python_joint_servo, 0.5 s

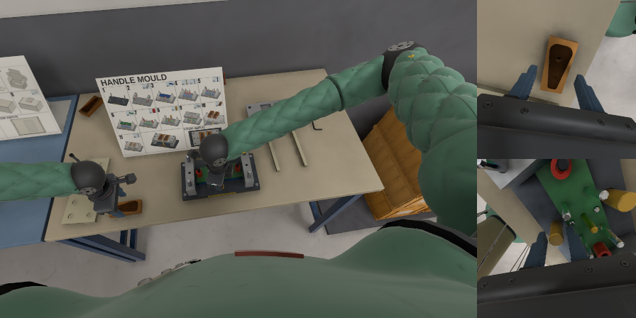R joints 69 29 -112 122 -124 74 -149, 470 2 913, 0 0 -100, 95 -33 0, 32. L joints 80 66 -129 130 51 -58 -13, 444 337 903, 0 0 -100, -100 -2 0, 62. Torso joints 913. Base. Head -9 60. Camera 129 -6 1655, 49 -8 -87, -15 -99 0
right.servo_j([1.213, 0.504, -1.953, 2.130, -2.162, 1.300, -2.607])
right.gripper.move(0.032)
left.servo_j([1.397, 1.160, -2.247, 2.261, 0.891, -1.017, -0.218])
left.gripper.move(0.062)
torso.move(0.913)
base.move(0.000, 0.000, 0.000)
head.move(-0.154, 1.041)

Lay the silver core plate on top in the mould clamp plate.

right.servo_j([1.303, 0.560, -1.883, 2.216, -2.044, 1.359, -2.569])
head.move(-0.153, 1.040)
